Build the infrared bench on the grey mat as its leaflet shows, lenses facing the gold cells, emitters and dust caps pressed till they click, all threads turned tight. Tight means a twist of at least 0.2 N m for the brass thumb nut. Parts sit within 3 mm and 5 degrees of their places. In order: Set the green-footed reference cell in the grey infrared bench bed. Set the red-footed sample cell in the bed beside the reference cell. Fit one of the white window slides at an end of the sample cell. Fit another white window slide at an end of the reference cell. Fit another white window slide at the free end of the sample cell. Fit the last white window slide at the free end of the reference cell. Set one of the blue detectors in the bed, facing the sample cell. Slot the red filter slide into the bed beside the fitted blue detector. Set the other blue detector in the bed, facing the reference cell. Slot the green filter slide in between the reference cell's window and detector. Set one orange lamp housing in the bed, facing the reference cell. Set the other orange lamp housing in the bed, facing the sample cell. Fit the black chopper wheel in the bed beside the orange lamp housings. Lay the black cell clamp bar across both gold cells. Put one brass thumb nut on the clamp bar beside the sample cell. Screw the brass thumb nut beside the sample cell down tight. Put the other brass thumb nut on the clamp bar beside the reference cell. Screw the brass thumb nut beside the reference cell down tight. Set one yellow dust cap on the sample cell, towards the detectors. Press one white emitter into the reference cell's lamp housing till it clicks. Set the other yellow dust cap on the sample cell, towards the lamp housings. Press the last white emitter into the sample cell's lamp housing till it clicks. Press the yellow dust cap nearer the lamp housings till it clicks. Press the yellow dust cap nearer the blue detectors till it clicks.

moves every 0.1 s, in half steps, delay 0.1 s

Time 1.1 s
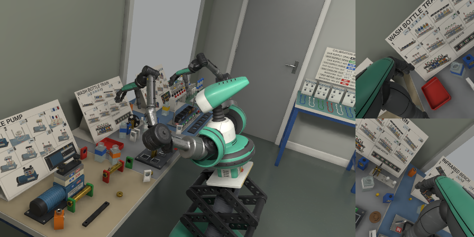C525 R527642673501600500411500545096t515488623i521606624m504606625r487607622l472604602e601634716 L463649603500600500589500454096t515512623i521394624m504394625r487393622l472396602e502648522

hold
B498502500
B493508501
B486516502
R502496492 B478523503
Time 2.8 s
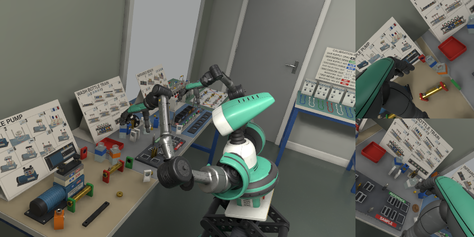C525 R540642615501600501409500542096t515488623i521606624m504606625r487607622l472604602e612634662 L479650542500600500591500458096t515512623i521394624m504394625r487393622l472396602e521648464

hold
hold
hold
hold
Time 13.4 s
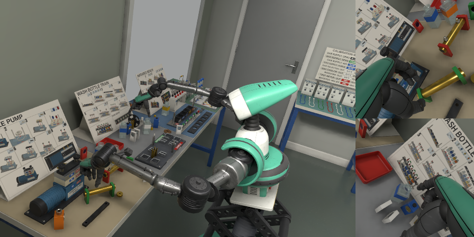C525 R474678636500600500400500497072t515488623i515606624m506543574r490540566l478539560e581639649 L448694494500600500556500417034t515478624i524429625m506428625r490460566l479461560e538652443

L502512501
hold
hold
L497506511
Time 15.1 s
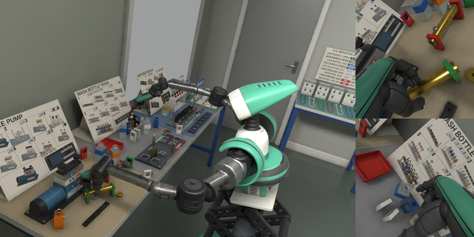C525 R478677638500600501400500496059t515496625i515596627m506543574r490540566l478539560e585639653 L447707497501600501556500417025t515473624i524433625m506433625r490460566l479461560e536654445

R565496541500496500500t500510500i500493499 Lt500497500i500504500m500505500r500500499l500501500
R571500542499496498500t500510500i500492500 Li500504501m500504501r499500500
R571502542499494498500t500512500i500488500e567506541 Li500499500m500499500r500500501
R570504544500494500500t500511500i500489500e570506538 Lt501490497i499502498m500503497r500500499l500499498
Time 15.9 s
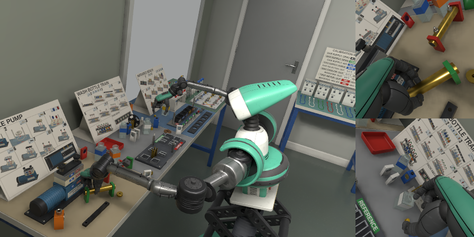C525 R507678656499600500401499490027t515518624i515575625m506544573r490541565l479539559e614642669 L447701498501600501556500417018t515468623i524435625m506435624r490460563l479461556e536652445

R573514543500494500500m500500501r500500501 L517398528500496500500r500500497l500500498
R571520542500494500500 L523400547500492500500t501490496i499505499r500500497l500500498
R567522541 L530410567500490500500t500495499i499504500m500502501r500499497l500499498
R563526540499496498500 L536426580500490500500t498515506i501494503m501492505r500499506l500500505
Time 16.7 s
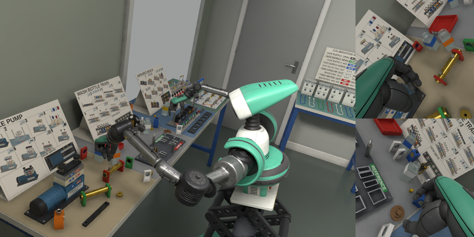C525 R527685668500600500401500485028t515517625i515576626m506544574r490541566l479539560e634647672 L455676514500600500562500422011t515465624i524439625m506439625r490460565l479461558e535647446

L501500498500500500500
hold
hold
L500500500
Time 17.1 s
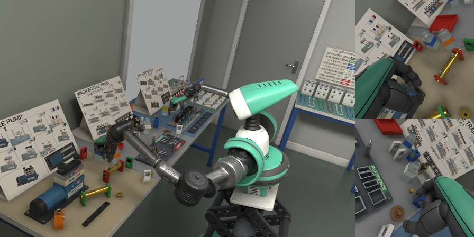C525 R527684668500600500401500485028t515517625i515576626m506544574r490541566l479539560e634647672 L455676514500600500562500422013t515467624i523439625m507439625r490460566l478461560e535647446

hold
L497498491t500504500i500496500m500496500
L487494467t500510500i500490500m500490500
L477500439
L468522413500498500500
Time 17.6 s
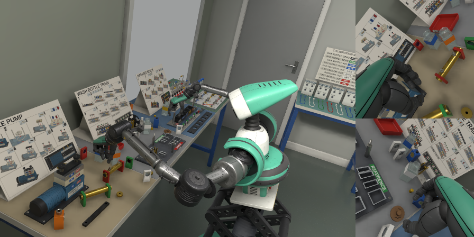C525 R527685668500600500401500485028t515517625i515576626m506544574r490541566l479539560e634647672 L453675509500600500562500422026t515474624i523432625m507432625r490460566l478461560e535648445

L466550406
L470576418t500501500
L478588441
L486580469
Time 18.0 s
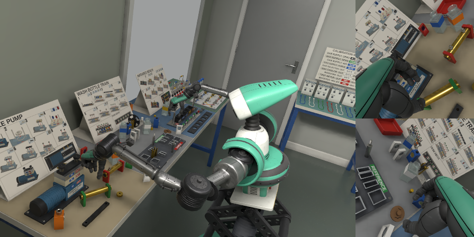C525 R527684668500600500401500485028t515517625i515576626m506544574r490541566l479539560e634647672 L447687492500600500563500422033t515477624i523429625m507429625r490460566l478461560e538651443

L495556488
L501526498
hold
hold
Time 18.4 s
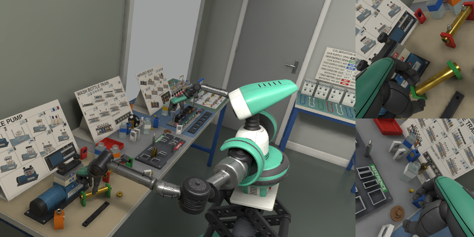C525 R527685668500600500401500485028t515517625i515576626m506544574r490541566l479539560e634647672 L445697489500600500563500422033t515477624i523429625m507429625r490460566l478461560e538652443

L496506513
L492516527499498502500
L495526524
L498532514
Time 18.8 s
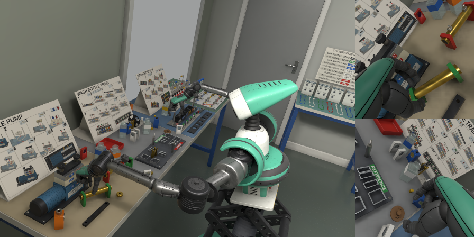C525 R527685668500600500401500485028t515517625i515576626m506544574r490541566l479539560e634647672 L444700493499600500563500423033t515477624i523429625m507429625r490460566l478461560e537653444

L499536504
L500532500
L501520498
hold
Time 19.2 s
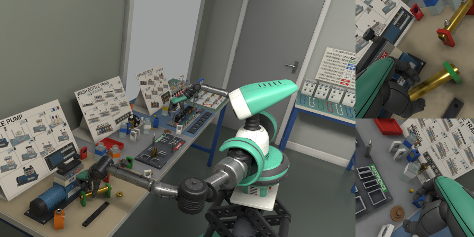C525 R527685668500600500401500485028t515517625i515576626m506544574r490541566l479539560e634647672 L444707493500600500563500423033t515477624i523429625m507429625r490460566l478461560e536654444

hold
hold
Lt500495500i500505500m500505500
Lm500510500
Lt500495500i500505500m500504500
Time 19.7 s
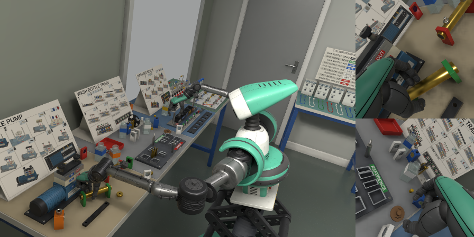C525 R527684668500600500401500485028t515517625i515576626m506544574r490541566l479539560e634647672 L444707493499600500563500423028t515475624i524432626m507432625r490460566l478461560e536654444

Lt500496500i500505500m500499500
Lt500496500i500505500m500498500
Lt501500500i500501500
Lt501492498i499505498m500505499r500500499l500500499
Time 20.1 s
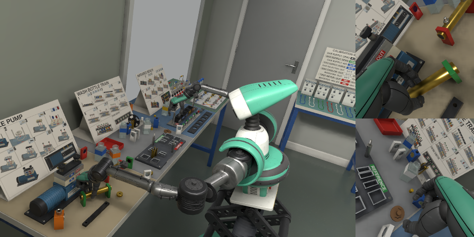C525 R527685668500600500401500485028t515517625i515576626m506544574r490541566l479539560e634647672 L444707493499600500563501423022t515472625i524435626m507433625r490460566l478461560e536654444

Lt502484495i499509497m499509497r500500497l501500497
Lt502478492i498512496m499511496
Lm499509496r500500497l501499497
Lt502479492i498512496m500510496r500500497
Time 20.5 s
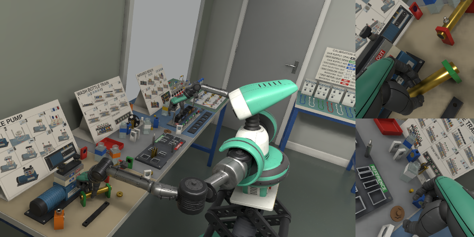C525 R527685668500600500401500485028t515517625i515576626m506544574r490541566l479539560e634647672 L444707493499600500563500423018t515469624i523436625m506436625r490460563l479461556e536654444

Lt502479493r500500497l500500498
Lr500500497l500500498
hold
Lr500499497l500499498
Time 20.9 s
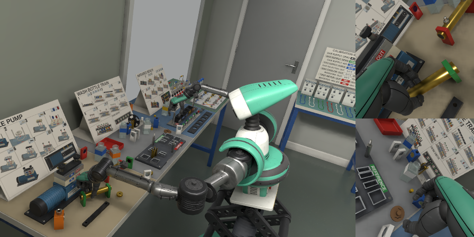C525 R527684668500600500401500485028t515517625i515576626m506544574r490541566l479539560e634647672 L444707493499600500563500423018t515470624i523436625m507436625r491460559l479460554e536654444

hold
L500496500
L500492500r499499499l500499498
L500488500
L502482501
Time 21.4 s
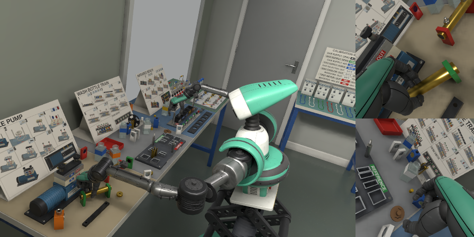C525 R527685668500600500401500485028t515517625i515576626m506544574r490541566l479539560e634647672 L444706493499600500563500423018t515470624i523436625m507436624r490459557l478458551e536654444

L502478501r500498499
L500472500
L500476500
hold
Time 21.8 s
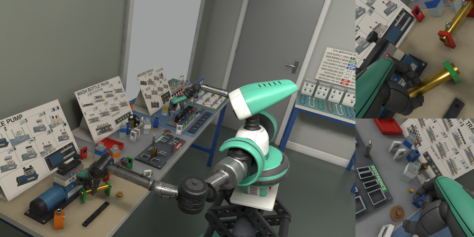C525 R527684668500600500401500485028t515517625i515576626m506544574r490541566l479539560e634647672 L444702493499600500563501423018t515470624i523436625m507436624r490457556l478458551e536653444

hold
hold
L500468500e498488501
L501438502e498482501
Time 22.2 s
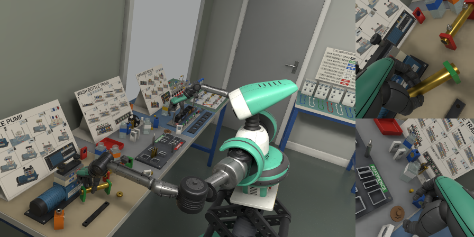C525 R526685668500600500401500485028t515517625i515576626m506544574r490541566l479539560e634647672 L444701493500600500563500423018t515470624i523436625m507436624r490457556l478458551e536652444

L507414511
L516410524499498498500
L527412554501494498500
L542428582500490500500
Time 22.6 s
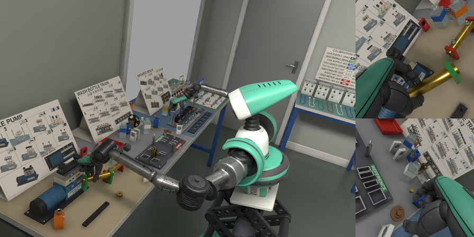C525 R526684668500600500401500485028t515517625i515576626m506544574r490541566l479539560e634648672 L447681499500600500565500424018t515470624i523436625m507436624r490457556l478458551e536649445

L552446599500488500500
L556458607500488500500
L556470611501488498500e485484516
L556478611501488498500
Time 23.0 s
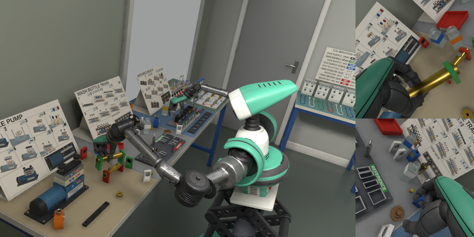C525 R527685668500600500401500485028t515517625i515576626m506544574r490541566l479539560e634647672 L457672518499600500571500429018t515470624i523436625m507436624r490457556l478458551e534646447

L556482611501488498500
L558488612501488498500
L558490612500486500500
L556494611500486500500e461476559
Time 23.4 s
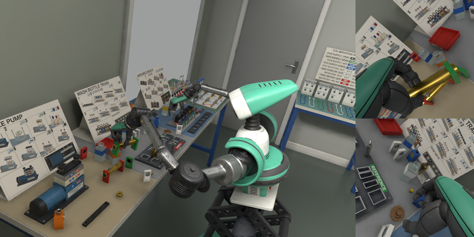C525 R527685668500600500401500485028t515517625i515576626m506544574r490541566l479539560e634647672 L469669541500600499577500436018t515470624i523436625m507436624r490457556l478458551e527643456

L556498611501488498500e463470566
L558502612501488498500
L558506612502486501500
L558512612502486501500
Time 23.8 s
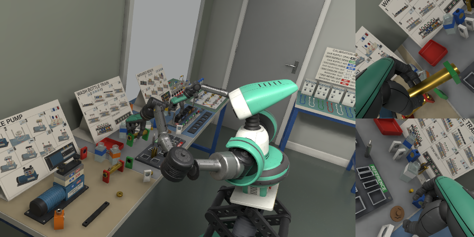C525 R527684668500600500401500485028t515517625i515576626m506544574r490541566l479539560e634647672 L483670568500600499583499445018t515470624i523436625m507436624r490457556l478458551e519638472

L556514611500488500500e473480603
L557520609500488500500t501479493m499509497e481480605
L556526607500486500500e488488609
L554534604502486501500e494498609
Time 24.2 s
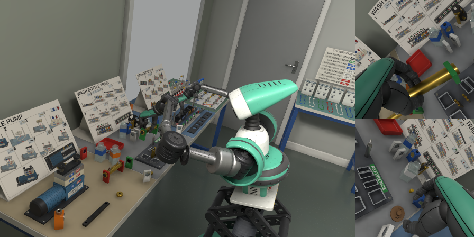C525 R526685668500600500401500485028t515517625i515576626m506544574r490541566l479539560e634647672 L495675591500600499588499453018t514470624i523436625m506436625r490457556l478458551e515635494

L552548597502488501500e501506607
L545562585500490500500e505516593
L528562559e505522566
L514554529502498501500e501522530
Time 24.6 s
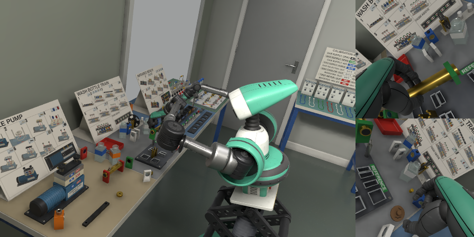C525 R527685668500600500401500485028t515517625i515576626m506544574r490541566l479539560e634648672 L504685608500600498591499459018t514470624i523437625m506436625r490457556l478458551e515638513

L506530508
hold
hold
hold
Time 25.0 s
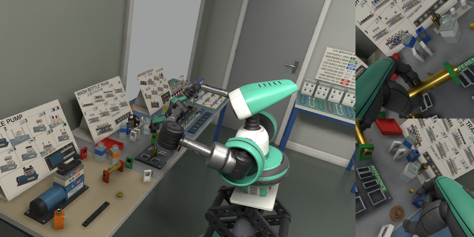C525 R527684668500600500401500485028t515517625i515576626m506544574r490541566l479539560e634647672 L505691610500600500591500460018t514470624i523437625m506436625r490457556l478458551e515639515

L502512509504496493500
L504526516510494488500
L503532511
L501528504
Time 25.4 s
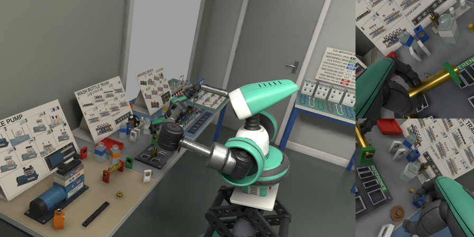C525 R527685668500600500401500485028t515517625i515576626m506544574r490541566l479539560e634647672 L506695612505600503592497462018t514470624i523437625m506436625r490457556l478458551e515643515

L500518500
hold
hold
hold
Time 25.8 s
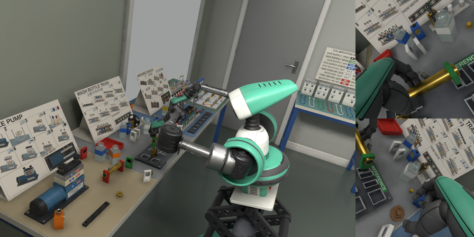C525 R527685668500600500401500485028t515517625i515576626m506544574r490541566l479539560e634647672 L506698612505600504592497462018t514470624i523437625m506436625r490457556l478458551e515644516

L501500498501500498500
L501504496
L503508497
L502508499
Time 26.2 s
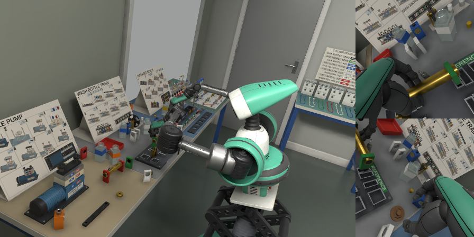C525 R527685668500600500401500485028t515517625i515576626m506544574r490541566l479539560e634647672 L506699612506600504592496462018t514470624i523437625m506436625r490457556l478458551e515645515

L500508500
L500510500
L501510498
L501508498
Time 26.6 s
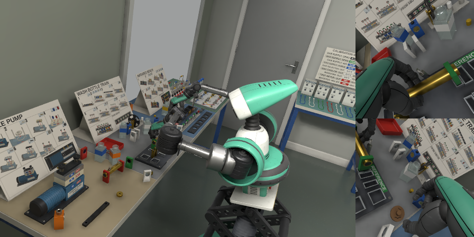C525 R527685668500600500401500485028t515517625i515576626m506544574r490541566l479539560e634647672 L506701612506600504592496462018t514470624i523437625m506436625r490457556l478458551e515646515

L501508498
L502510501
L502510501
L500510500
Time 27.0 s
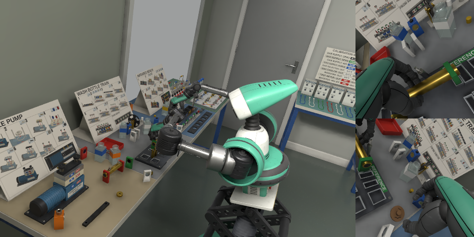C525 R527685668500600500401500485028t515517625i515576626m506544574r490541566l479539560e634647672 L506703612506600504592496462018t514470624i523437625m506436625r490457556l478458551e515647515

L501508498
Le500496500
hold
L500498500
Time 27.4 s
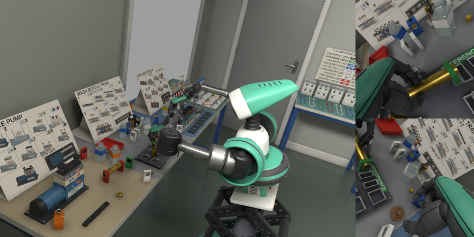C525 R527685668500600500401500485028t515517625i515576626m506544574r490541566l479539560e634647672 L506704612506600504592496462018t514470624i523437625m506436625r490457556l478458551e515647515

hold
hold
hold
hold
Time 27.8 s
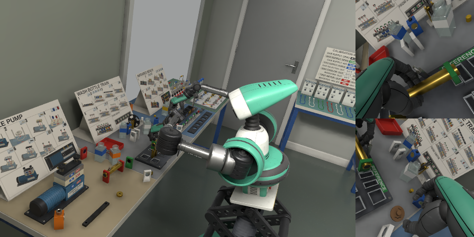C525 R527685668500600500401500485028t515517625i515576626m506544574r490541566l479539560e634647672 L506704612506600504592496462018t514470624i523437625m506436625r490457556l478458551e515647515

hold
L501500498t502486496i500508498m500506498
Lt500497499i500502499m500502499
Lt500501500i500499500m500499500
Lt500501500i499499500m500499500
Lt500502500i499498500m500498500
Lt500502500i500498500m500498500
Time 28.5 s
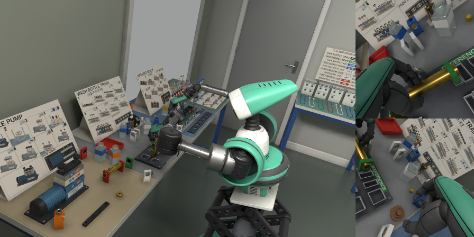C525 R527685668500600500401500485028t515517625i515576626m506544574r490541566l479539560e634647672 L506704612506600504592496462023t514472624i523434625m506434625r490457556l478458551e515647515

Lt500503500i500496500m500496500
Lt500503500i500497500m500498500r500502502l500501502
Li500498500m500499500r500501504l500501503
Lt501502500r500503504l501502506
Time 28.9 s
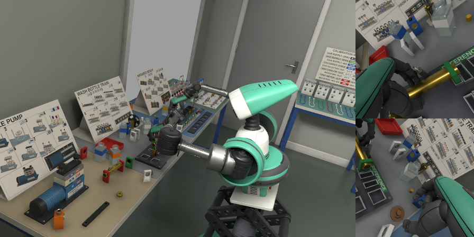C525 R527685668500600500401500485028t515517625i515576626m506544574r490541566l479539560e634647672 L506704612506600504592496462029t514475624i523431625m506431625r490458558l478459552e515647515

Li501500500m500499500r500501505l500500504
Lr500500504l500500502
L502492501r500500504l500500502
L502466501r500500502
